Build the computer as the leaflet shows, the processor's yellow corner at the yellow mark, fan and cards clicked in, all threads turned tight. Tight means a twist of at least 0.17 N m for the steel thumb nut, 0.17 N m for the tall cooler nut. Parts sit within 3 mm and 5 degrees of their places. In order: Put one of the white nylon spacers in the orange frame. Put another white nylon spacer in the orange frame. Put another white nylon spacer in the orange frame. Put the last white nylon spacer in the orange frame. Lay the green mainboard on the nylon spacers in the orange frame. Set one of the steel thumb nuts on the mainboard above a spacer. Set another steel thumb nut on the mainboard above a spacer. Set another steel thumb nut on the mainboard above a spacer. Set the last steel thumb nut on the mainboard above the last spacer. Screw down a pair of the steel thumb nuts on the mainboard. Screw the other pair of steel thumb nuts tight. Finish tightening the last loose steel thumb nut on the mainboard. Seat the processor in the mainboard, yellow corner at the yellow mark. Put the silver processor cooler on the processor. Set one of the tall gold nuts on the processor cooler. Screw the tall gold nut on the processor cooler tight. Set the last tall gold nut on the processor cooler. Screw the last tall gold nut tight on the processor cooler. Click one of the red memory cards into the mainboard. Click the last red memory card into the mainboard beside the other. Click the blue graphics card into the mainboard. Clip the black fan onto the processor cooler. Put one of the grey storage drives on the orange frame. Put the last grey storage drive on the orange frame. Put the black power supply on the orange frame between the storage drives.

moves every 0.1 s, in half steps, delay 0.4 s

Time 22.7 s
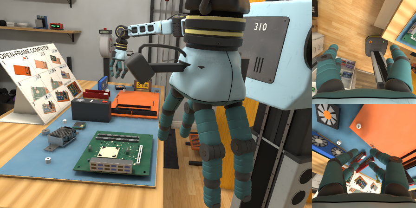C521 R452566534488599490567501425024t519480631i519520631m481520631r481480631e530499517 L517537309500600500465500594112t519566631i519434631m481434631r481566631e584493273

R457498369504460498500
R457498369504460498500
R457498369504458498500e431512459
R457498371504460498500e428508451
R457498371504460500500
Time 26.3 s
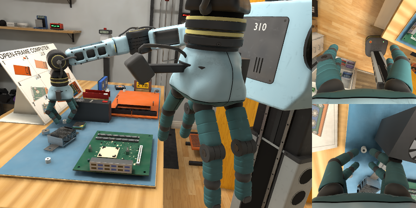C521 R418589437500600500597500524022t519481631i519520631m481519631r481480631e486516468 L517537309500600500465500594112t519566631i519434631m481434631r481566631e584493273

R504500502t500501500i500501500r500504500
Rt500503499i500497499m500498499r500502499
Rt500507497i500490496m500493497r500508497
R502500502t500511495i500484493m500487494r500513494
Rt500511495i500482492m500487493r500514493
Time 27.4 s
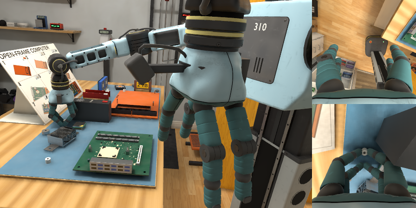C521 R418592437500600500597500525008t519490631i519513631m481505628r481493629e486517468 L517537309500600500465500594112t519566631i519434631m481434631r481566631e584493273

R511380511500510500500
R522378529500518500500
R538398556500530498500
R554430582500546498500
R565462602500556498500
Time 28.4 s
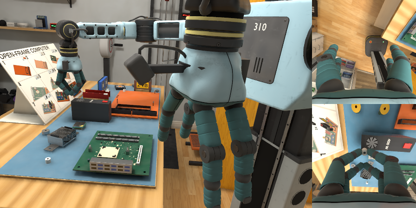C521 R424564446499600500600501504008t519490631i519513631m481505629r481493629e492506487 L517537309500600500465500594112t519566631i519434631m481434631r481566631e584493273

R576502615500560498500
R576508615500562498500
R567532600500556498500
R549566573500542498500
R531586544500526498500
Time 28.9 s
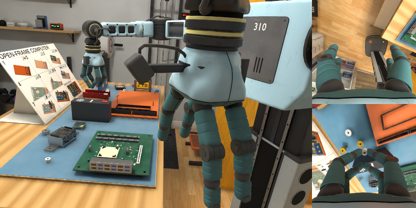C521 R439563469499600500593501463008t519490631i519513631m481505629r481493629e510504506 L517537309500600500465500594112t519566631i519434631m481434631r481566631e584493273

R515588521
R507566508500506500500
R504538502
hold
hold
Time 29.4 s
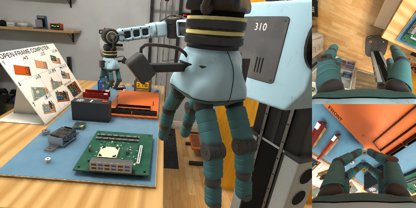C521 R452570489500600500573500432008t519490631i519513631m481505629r481493629e523502514 L518537309500600500465500594112t519566631i519434631m481434631r481566631e584493273

hold
hold
hold
hold
R502498498
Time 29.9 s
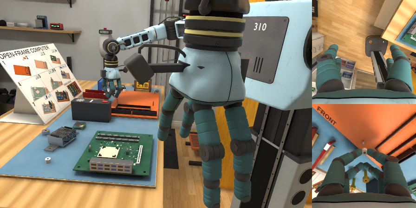C521 R453580491500600500570500429008t519490631i519513631m481505629r481493629e523503514 L517537309500600500465500594112t519566631i519434631m481434631r481566631e584493273

hold
R502498496
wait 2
R502498500
hold
R502498502
R507500508
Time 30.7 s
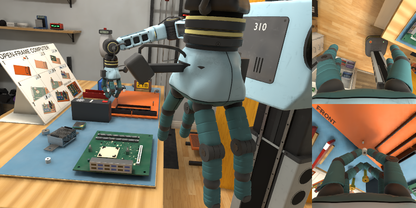C521 R453580491500600500570500429008t519490631i519513631m481505629r481493629e522503514 L517537309500600500465500594112t519566631i519434631m481434631r481566631e584493273

R511504513498500498500
R513506517t500510496i500482492
R513508517
R511508511
R506510506
R504512502
R502514500
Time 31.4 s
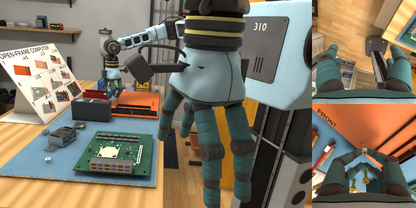C521 R454581493501600499570499429008t519490631i519513631m481505629r481493629e523502514 L517537309500600500465500594112t519566631i519434631m481434631r481566631e584493273

R502520500
R502526500
R502528500
R502524500
hold
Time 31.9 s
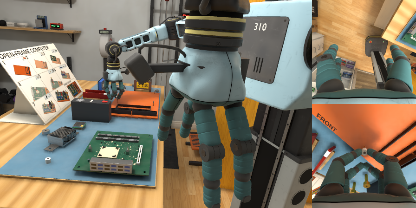C521 R455583494501600499570499429008t519490631i519513631m481505629r481493629e524502514 L517537309500600500465500594112t519566631i519434631m481434631r481566631e584493273

hold
hold
hold
R502500500t500507498i500486495m500493497r500507497
Rt500502499i500495498m500498499r500502499
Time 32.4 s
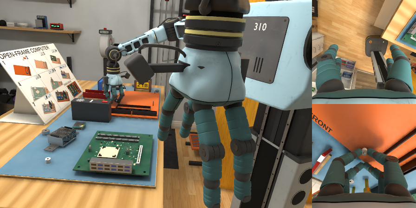C521 R455589494501600499570499429008t519490631i519513631m481505629r481493629e522503513 L517537309500600500465500594112t519566631i519434631m481434631r481566631e584493273

Rt500499500i500501500m500501500r500499500
Rt500497500i500503500m500503500r500497500
Rt500495500i500505500m500505500r500495500
Rt500492500i500507500m500510501r500492501
Rt500492500i500504500m500510502r500492502
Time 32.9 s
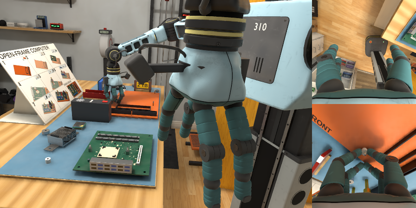C521 R455589494501600499570499429009t519489631i519514631m481505629r481492629e522503513 L517537309500600500465500594112t519566631i519434631m481434631r481566631e584493273

Rt500493500i500501500m500509502r500493502
Rt500495500
hold
Rt500499500
Rr500499500
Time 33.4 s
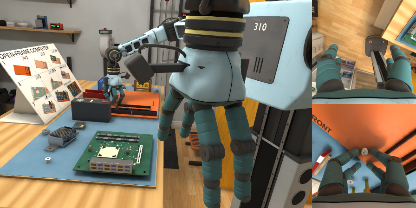C521 R454589494501600499570499429024t519480631i519520631m481515630r481484630e522503513 L517537309500600500465500594112t519566631i519434631m481434631r481566631e584493273

R502494498t500499500i500498500m500499500r500501500
R502470494500498500500t500504499i500493498m500494498r500506498
R499442484500490500500t500508498i500487496m500488496r500512496
R495418458500472500500t500511497i500485494m500485494r500515494
R491408432500450500500t500500501i500506501m500506501r500494501
R488410409500436500500t500496502m500511503r500489503
R485420395500428500500
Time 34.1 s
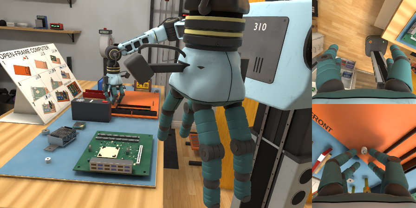C521 R454587494501600499571499429021t519479630i519516630m481516630r481484630e522503514 L517537309500600500465500594112t519566631i519434631m481434631r481566631e584493273

R482440391500422498500
R482458391500418500500e440508468
R482476389500416500500e437508462
R484488387500416500500e433504455
R484494387500418500500
